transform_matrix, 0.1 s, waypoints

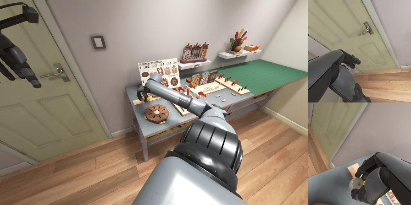R 525 -511 80, 1 -1 -100, 100 -5 1, 29, tips 17 24 123, 25 68 124, 6 71 124, -14 43 57. L 588 -80 419, 0 0 -100, -100 0 0, 96, tips 17 13 122, 29 -106 123, 6 -107 125, -18 -107 121. Camera 99 -69 571, 44 -61 -65, -81 -59 0
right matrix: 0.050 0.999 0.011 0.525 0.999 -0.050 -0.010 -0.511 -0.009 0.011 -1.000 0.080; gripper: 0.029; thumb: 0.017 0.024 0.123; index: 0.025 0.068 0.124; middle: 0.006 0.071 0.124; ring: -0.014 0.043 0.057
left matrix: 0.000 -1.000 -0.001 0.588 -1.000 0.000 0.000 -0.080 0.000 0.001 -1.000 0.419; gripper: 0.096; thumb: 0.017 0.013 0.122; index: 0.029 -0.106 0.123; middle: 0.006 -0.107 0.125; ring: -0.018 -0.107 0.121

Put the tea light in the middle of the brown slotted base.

right matrix: 0.049 0.999 0.004 0.491 0.999 -0.049 -0.006 -0.511 -0.005 0.004 -1.000 0.081; gripper: 0.014; thumb: 0.017 0.036 0.121; index: 0.025 0.063 0.124; middle: 0.006 0.065 0.123; ring: -0.013 0.042 0.056
left matrix: -0.006 -1.000 0.000 0.588 -1.000 0.006 0.000 -0.080 0.000 0.000 -1.000 0.419
